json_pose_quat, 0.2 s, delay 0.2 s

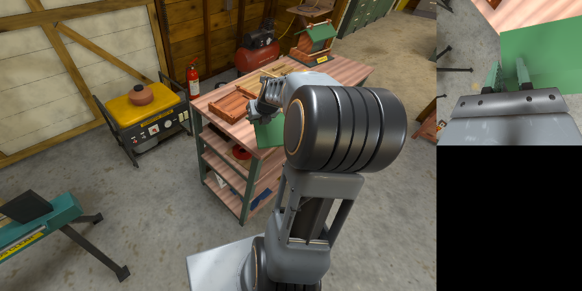R 516 -143 1051, 48 -5 -88, -10 -99 0, 27. Base. Head -16 48. Camera 15 145 1524, 64 -18 -74, -27 -96 0
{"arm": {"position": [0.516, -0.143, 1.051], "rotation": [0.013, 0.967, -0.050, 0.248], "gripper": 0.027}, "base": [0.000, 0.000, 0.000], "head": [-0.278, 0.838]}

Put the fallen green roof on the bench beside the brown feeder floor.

{"arm": {"position": [0.547, -0.151, 1.031], "rotation": [-0.011, 0.968, 0.053, 0.246], "gripper": 0.000}}
